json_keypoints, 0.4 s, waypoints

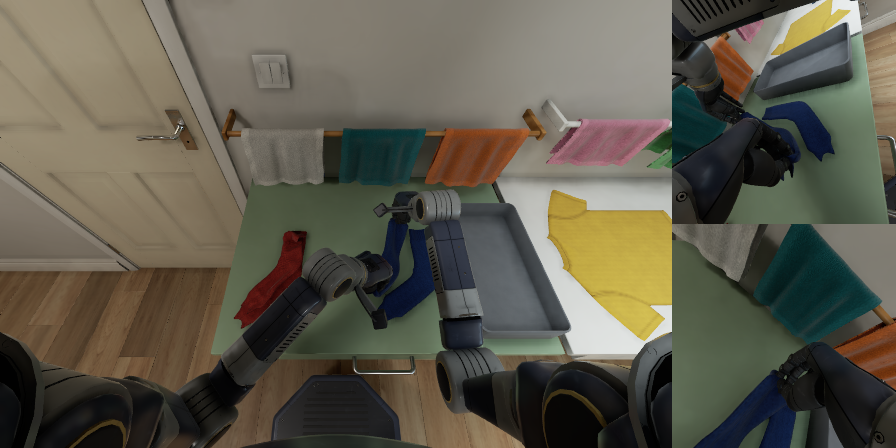R 549 -176 932, 0 0 -100, 100 5 0, 0, tips 17 50 119, 23 60 125, 4 55 124, -13 53 122, -27 55 109. L 354 -87 931, 0 0 -100, -61 79 0, 0, tips 13 -49 121, 23 -56 126, 2 -56 126, -12 -49 122, -28 -50 110. Base. Head 0 55. Camera 105 -1 1559, 57 0 -82, 0 -100 0
{"right": {"points": [549.0, -176.2, 1051.7, 538.8, -176.8, 931.8, 558.8, -175.8, 931.7], "thumb": [16.8, 50.2, 119.4], "index": [22.6, 60.4, 125.4], "middle": [4.1, 55.0, 124.2], "ring": [-12.6, 52.9, 121.7], "little": [-27.3, 55.0, 109.2]}, "left": {"points": [354.1, -87.5, 1051.2, 347.8, -79.2, 931.2, 360.0, -95.1, 931.2], "thumb": [13.1, -49.0, 120.5], "index": [23.5, -56.5, 126.2], "middle": [2.5, -56.3, 126.3], "ring": [-12.4, -48.5, 121.7], "little": [-27.6, -50.2, 109.6]}, "base": [0.0, 0.0, 0.000], "head": [0.000, 0.961]}

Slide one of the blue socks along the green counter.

{"right": {"points": [548.6, -296.1, 1031.4, 538.4, -296.7, 911.4, 558.4, -295.7, 911.4], "thumb": [19.2, 69.5, 108.1], "index": [20.1, 40.2, 117.2], "middle": [4.5, 49.0, 120.8], "ring": [-12.6, 53.3, 121.8], "little": [-27.2, 54.9, 109.3]}, "left": {"points": [353.4, -206.8, 1030.5, 347.3, -198.9, 910.5, 359.5, -214.8, 910.5], "thumb": [19.4, -72.6, 106.9], "index": [19.5, -35.3, 116.4], "middle": [4.3, -44.5, 120.1], "ring": [-12.4, -48.4, 121.7], "little": [-27.6, -50.1, 109.6]}, "base": [-0.2, 0.0, 0.000]}
